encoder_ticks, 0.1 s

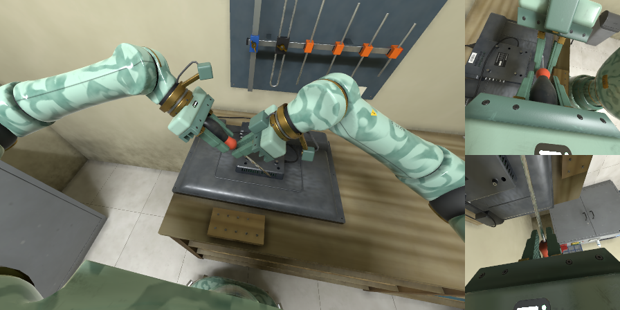R joints 76 25 -64 113 -124 83 145, 445 52 938, -1 67 -74, -100 0 1, 16. L joints 86 54 -71 121 125 -70 -10, 444 85 964, -1 -70 -71, -100 0 1, 35. Torso joints 237. Base. Head 11 53. Camera 184 15 1262, 59 12 -80, 20 -98 0
2911,2328,1324,3329,640,2998,3698,16,3024,2657,1245,3419,3468,1246,1939,35,237,0,0,2048,2178,2649

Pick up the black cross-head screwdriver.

2910,2325,1325,3330,638,2996,3701,36,3023,2655,1243,3420,3464,1248,1941,0,237,0,0,2048,2178,2648
